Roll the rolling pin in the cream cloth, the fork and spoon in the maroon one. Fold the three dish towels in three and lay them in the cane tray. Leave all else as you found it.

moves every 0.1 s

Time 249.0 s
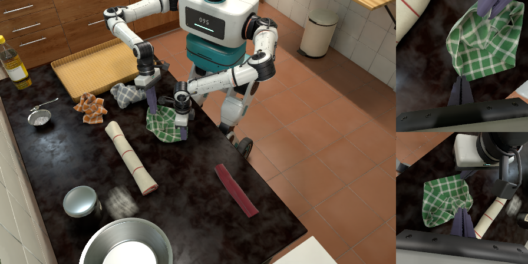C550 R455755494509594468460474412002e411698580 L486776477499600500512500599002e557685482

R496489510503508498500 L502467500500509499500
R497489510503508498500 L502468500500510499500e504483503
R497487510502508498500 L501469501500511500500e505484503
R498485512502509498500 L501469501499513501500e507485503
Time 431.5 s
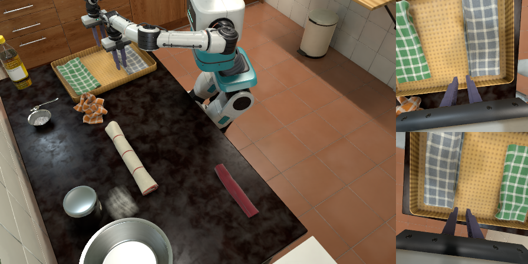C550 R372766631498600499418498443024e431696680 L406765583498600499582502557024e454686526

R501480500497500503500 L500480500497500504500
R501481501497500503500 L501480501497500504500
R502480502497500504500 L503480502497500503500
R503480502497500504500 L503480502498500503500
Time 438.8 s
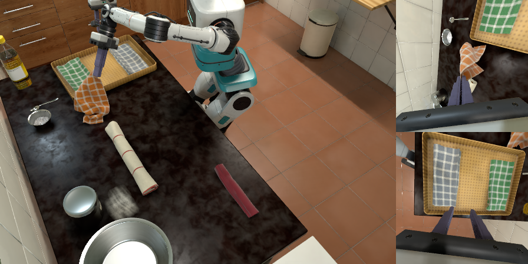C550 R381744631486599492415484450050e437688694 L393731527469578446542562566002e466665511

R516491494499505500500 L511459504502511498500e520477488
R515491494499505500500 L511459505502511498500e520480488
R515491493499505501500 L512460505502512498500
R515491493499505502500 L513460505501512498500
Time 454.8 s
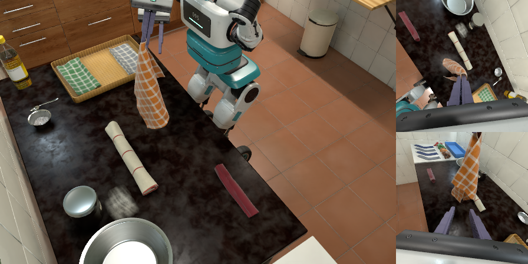C550 R455711537495568427400496503044e410677643 L454673499475596484406472479002e538639497

R509496494496503497500e501495495 L499501500505485501500
R508496494496502497500 L499501499505486501500
R505498496497501498500 L500501499503491501500
R502500499
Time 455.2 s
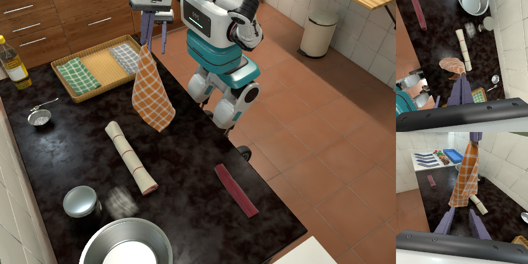C550 R458710535496564424400501506044e410676641 L454673499477596486413473460002e538639498

hold
hold
R500500500
hold
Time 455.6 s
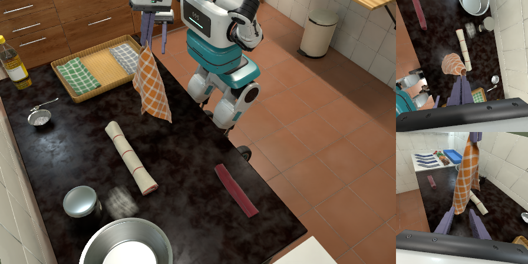C550 R458710535496564423400501506044e410676641 L454673499477596486413473459002e538639498

hold
hold
hold
hold
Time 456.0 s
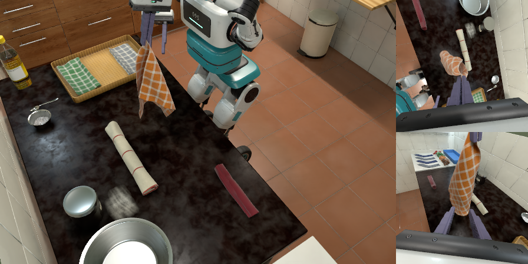C550 R458710535496564423400501506044e410676641 L454673499477596486413473460002e538639498

hold
hold
hold
hold
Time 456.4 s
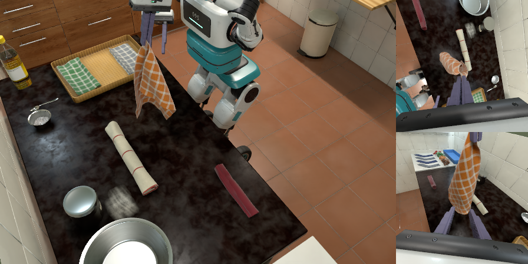C550 R458710535496564423400501506044e410676641 L454673499477596486413473460002e538639498

hold
hold
hold
hold
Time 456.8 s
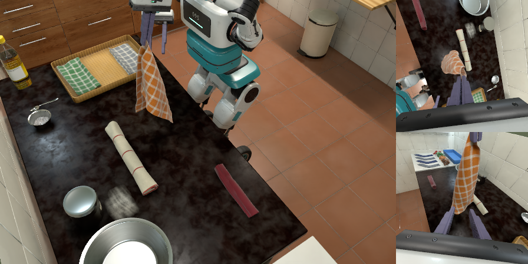C550 R458710535496564423400501506044e410676641 L454673499477596486413473460002e538639498

hold
hold
hold
hold
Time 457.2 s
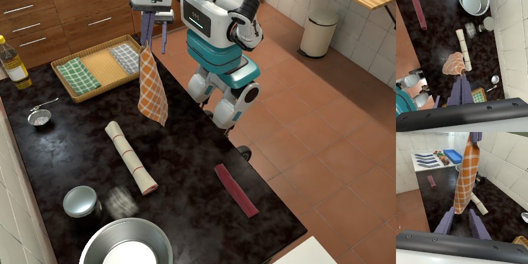C550 R458710535496564423400501506044e410676641 L454673499477596486413473460002e538639498

hold
hold
hold
hold
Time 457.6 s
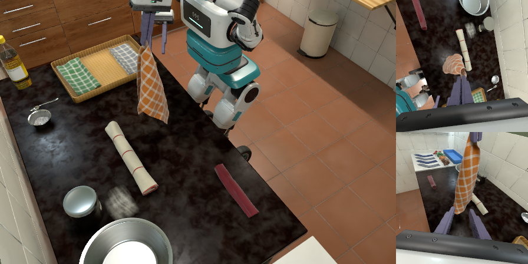C550 R458710535496564423400501506044e410676641 L454673499477596486413473460002e538639498

hold
hold
hold
hold
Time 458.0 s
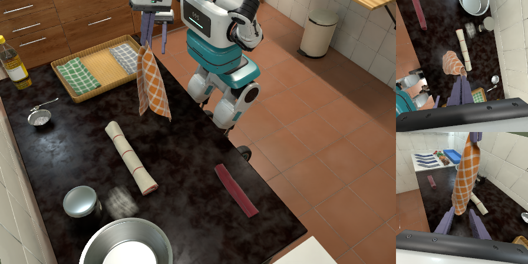C550 R458710535496564423400501506044e410676641 L454673499477596486413473460002e538639498

hold
hold
hold
hold
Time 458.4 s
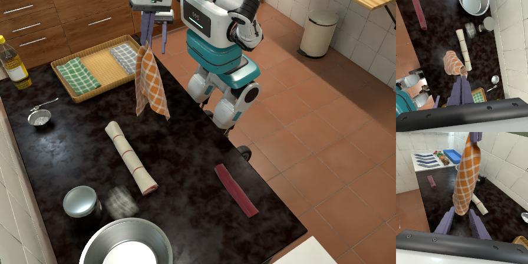C550 R458710535496564423400501506044e410676641 L454673499477596486413473460002e538639498

hold
hold
hold
hold
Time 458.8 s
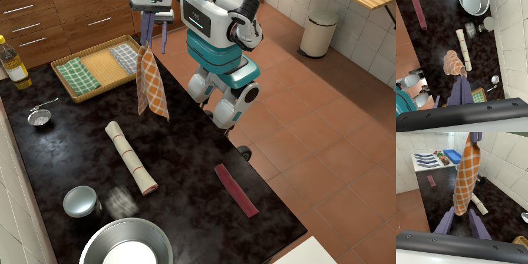C550 R458710535496564423400501506044e410676641 L454673499477596486413473460002e538639498

hold
hold
hold
hold
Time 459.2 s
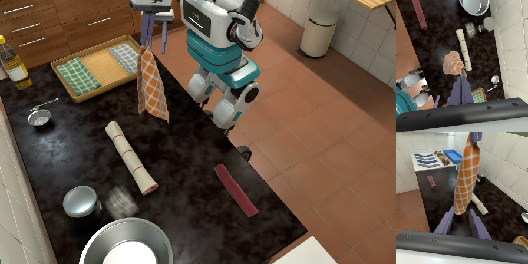C550 R458710535496564423400501506044e410676641 L454673499477596486413473460002e538639498

hold
hold
hold
hold
